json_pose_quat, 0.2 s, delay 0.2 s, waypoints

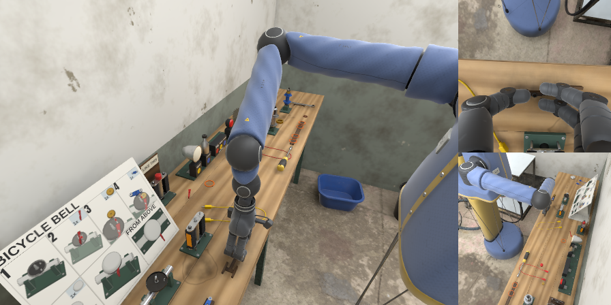R 550 94 19, 0 1 -100, -6 100 1, 14, tips 0 -19 159, 15 18 160, -15 17 160. Base. Camera 333 610 736, 39 -75 -54, -88 -47 2
{"arm": {"position": [0.550, 0.094, 0.019], "rotation": [0.002, -0.029, 1.000, 0.003], "gripper": 0.014, "thumb": [0.000, -0.019, 0.159], "index": [0.015, 0.018, 0.160], "middle": [-0.015, 0.017, 0.160]}, "base": [0.000, 0.000, 0.000]}

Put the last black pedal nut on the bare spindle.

{"arm": {"position": [0.550, 0.093, 0.014], "rotation": [0.001, -0.031, 1.000, 0.003], "gripper": 0.013, "thumb": [0.000, -0.018, 0.159], "middle": [-0.015, 0.016, 0.159]}, "base": [0.000, 0.000, 0.001]}
